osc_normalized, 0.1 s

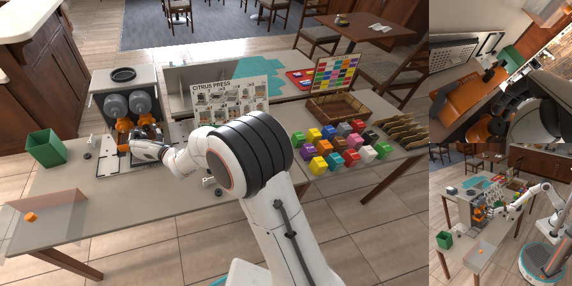R 501 665 228, 82 57 3, -54 78 -32, 40, tips 21 36 176, 34 97 178, 9 97 178, -14 57 94, -31 55 85. Base. Camera 15 186 827, 63 23 -74, 34 -94 0

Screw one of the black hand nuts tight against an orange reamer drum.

[0.002, 0.002, -0.004, -0.117, -0.078, 0.002, 0.41, 0.000, 0.000, 0.000, 0.000, 0.000, 0.000, 0.000, 0.000, 0.000, 0.000, 0.000, 0.000, 0.000, 0.000, 0.000, 0.000, 0.000, 0.000]
